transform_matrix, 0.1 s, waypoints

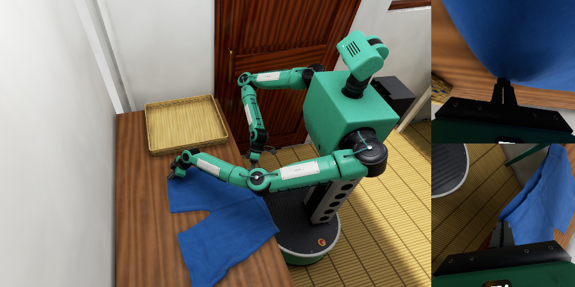R 395 -22 814, 23 54 -81, 31 75 59, 4. L 827 -49 818, 58 -4 -81, 6 100 0, 4. Base. Camera 693 741 1944, -9 -66 -75, -99 12 1
right matrix: -0.924 0.308 0.226 0.395 0.382 0.750 0.540 -0.022 -0.004 0.585 -0.811 0.814; gripper: 0.004
left matrix: -0.809 0.062 0.584 0.827 0.051 0.998 -0.036 -0.049 -0.585 0.001 -0.811 0.818; gripper: 0.004
base: 0.000 0.000 0.000

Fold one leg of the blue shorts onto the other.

right matrix: -0.927 0.304 0.221 0.396 0.376 0.752 0.541 -0.022 -0.001 0.585 -0.811 0.813; gripper: 0.006
left matrix: -0.814 0.058 0.579 0.827 0.049 0.998 -0.031 -0.047 -0.579 0.003 -0.815 0.813; gripper: 0.006
